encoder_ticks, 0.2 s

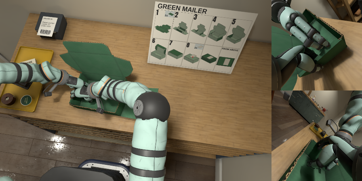R joints 114 26 -128 89 29 21 67, 460 67 74, -4 15 -99, 8 99 15, 58, tips 13 8 104, 17 86 104, 4 72 106. L joints 110 39 -138 87 21 24 54, 525 98 36, 14 1 -99, -6 100 0, 10, tips 14 -27 105, 18 -49 104, 3 -50 105. Torso joints 260. Base. Camera 214 -200 950, 34 5 -94, 14 -99 0
3345,2344,589,3057,2381,2286,2807,58,13,8,104,17,86,104,4,72,106,3302,2488,472,3034,2282,2323,2657,10,14,-27,105,18,-49,104,3,-50,105,260,0,0,2048

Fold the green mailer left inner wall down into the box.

3347,2324,569,3048,2379,2284,2817,43,13,8,104,18,61,105,3,71,106,3305,2486,471,3033,2282,2324,2660,0,13,-33,103,18,-49,104,3,-50,104,259,0,0,2048
